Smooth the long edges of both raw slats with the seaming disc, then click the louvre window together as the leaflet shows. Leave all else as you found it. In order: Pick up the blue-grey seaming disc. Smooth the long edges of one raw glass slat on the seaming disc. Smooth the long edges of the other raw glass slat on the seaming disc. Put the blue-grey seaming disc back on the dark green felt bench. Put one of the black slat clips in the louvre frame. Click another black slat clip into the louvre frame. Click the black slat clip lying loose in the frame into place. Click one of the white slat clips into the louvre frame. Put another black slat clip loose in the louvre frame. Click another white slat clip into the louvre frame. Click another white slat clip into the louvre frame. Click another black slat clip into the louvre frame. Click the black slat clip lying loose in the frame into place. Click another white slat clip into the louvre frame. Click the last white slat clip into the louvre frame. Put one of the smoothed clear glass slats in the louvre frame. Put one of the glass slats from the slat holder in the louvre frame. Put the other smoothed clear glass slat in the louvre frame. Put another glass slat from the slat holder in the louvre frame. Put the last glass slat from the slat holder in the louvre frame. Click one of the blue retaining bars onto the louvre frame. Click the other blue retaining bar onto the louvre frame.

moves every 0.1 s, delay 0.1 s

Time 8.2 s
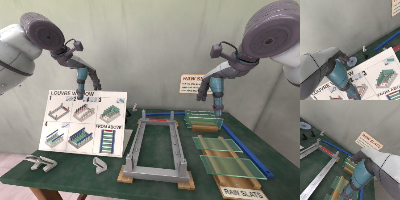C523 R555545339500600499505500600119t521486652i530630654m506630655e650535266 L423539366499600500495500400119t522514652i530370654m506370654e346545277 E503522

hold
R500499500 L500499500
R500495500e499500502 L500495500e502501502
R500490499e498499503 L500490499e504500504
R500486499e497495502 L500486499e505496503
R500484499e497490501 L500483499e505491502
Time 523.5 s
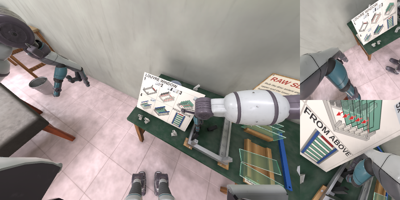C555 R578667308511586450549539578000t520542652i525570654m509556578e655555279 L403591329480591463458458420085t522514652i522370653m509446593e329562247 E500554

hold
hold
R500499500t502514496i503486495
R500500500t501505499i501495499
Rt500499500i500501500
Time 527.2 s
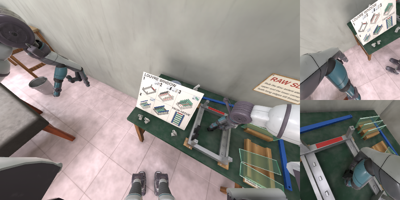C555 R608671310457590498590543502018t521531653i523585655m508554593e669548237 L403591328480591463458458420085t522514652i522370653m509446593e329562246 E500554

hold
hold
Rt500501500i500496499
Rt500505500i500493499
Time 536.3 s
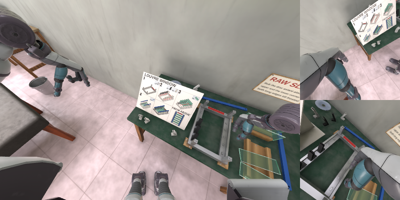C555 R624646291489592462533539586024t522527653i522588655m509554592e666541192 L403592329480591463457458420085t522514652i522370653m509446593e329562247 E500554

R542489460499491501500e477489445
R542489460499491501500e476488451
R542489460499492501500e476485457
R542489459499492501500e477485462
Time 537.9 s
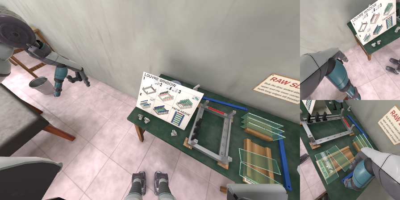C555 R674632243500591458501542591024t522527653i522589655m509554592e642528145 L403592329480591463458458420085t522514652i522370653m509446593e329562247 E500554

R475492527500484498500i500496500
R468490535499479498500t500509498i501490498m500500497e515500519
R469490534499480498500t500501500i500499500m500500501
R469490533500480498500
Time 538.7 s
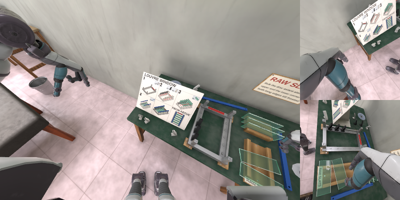C555 R653625267525590465459543581018t522531653i523585655m509554593e653529162 L403591328480591463458458420085t522514652i522370653m509446593e329562247 E500554

R470491532501480498500e517505529
R470491531501480498500e516506531
R471490531501480499500e516507532
R471490531501481499500e516507534
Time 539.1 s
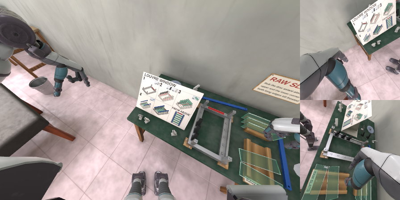C555 R643622278535590474442543569019t522531653i523585655m509554593e658530171 L403592329480591463458458420085t522514652i522370653m509446593e329562247 E500554

R471490531502481499500e515507534
R471491531502480499500e514508536
R471491531502480499500
R471491531501480499500
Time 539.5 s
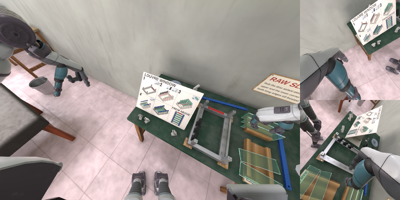C555 R631618292542590487425543551019t522531653i523585655m509554593e664533185 L403592329480591463458458420085t522514652i522370653m509446593e329562247 E500554

R472491531501480499500
R472490531502480500500
R472490530502480500500
R472490530502480500500
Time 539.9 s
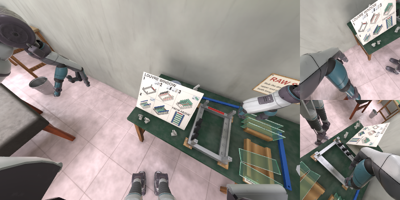C555 R618613306545589503413543526019t522531653i523585655m509554593e669537206 L403592329480591463458458420085t522514652i522370653m509446593e329562247 E500554

R472491530502480500500
R472491531502481500500
R472491531502481500500
R473490531503480500500
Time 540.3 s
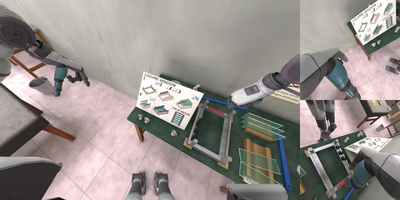C555 R607609319542589518410543502019t522531653i523585655m509554593e670540225 L403592329480591463458458420085t522514652i522370653m509446593e329562247 E500554

R473490531503480500500
R473490531502480500500
R473490531502480501500
R473491531502480501500
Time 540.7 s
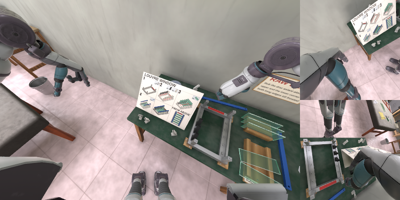C555 R595605332535588532412543477019t522531653i523585655m509554593e668542243 L403592329480591463458458420085t522514652i522370653m509446593e329562247 E500554

R474491531502480501500e492501541
R473490531502480501500
R474489532502480501500
R474491532502480501500
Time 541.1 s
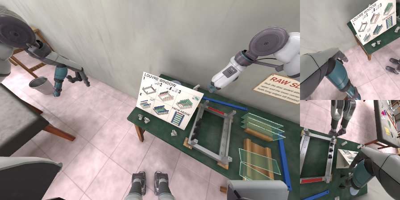C555 R585602344524588541420542457019t522531653i523585655m509554593e665543255 L403592329480591463458458420085t522514652i522370653m509446593e329562247 E500554

R474491532502480502500
R474491532502481502500
R474490532502481502500
R474490532502480501500e481499539
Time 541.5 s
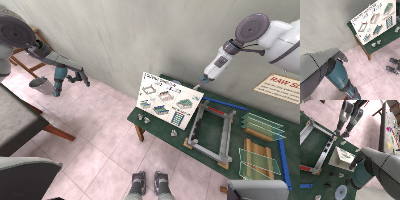C555 R573598357509587548434541437019t522531653i523585655m509554593e659544272 L403591329480591463458458420085t522514652i522370653m509446593e329562247 E500554

R474490532502480501500e479497539
R473490533502480502500
R474491532502482502500
R483494521501488501500
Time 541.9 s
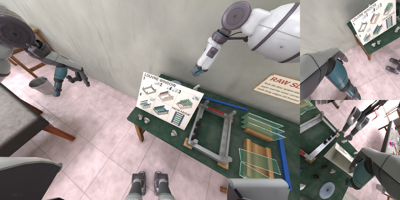C555 R560593372490586550456541420019t522531653i523585655m509554593e648544291 L403591328480591463458458420085t522514652i522370653m509446593e330562247 E500554

hold
R500499500
hold
hold
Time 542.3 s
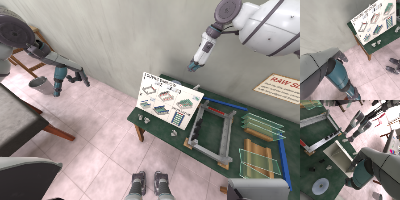C555 R557592376486586550461542418019t522531653i523585655m509554593e646544294 L403591328480591463458458420085t522514652i522370653m509446593e329562247 E500554

hold
R500501501
R500501501
hold
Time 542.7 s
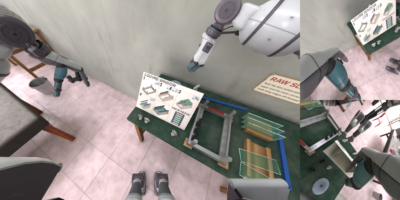C555 R557592375487586550461542418019t522531653i523585655m509554593e647544294 L403591328480591463458458420085t522514652i522370653m509446593e330562247 E500554

hold
R501517500
R500535500
R500546500e501514497
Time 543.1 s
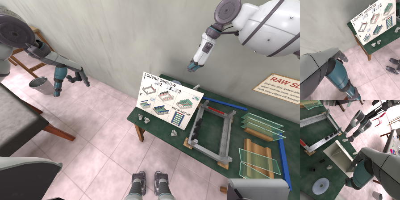C555 R557594376487586550461542418019t522531653i523585655m509554593e646545294 L403591329480591463458458420085t522514652i522370653m509446593e329562247 E500554

R500542500e501512497
R501541500e501512497
R500544499e500516498
R500543499e499515499
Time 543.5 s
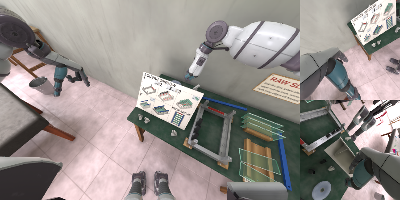C555 R557612376487586550461542418019t522531653i523585655m509554593e646551293 L403592329480591463458458420085t522514652i522370653m509446593e329562247 E500554

R500542499e499515499
R500543499e498515500
R500543500e497516500
R500542500e497515500
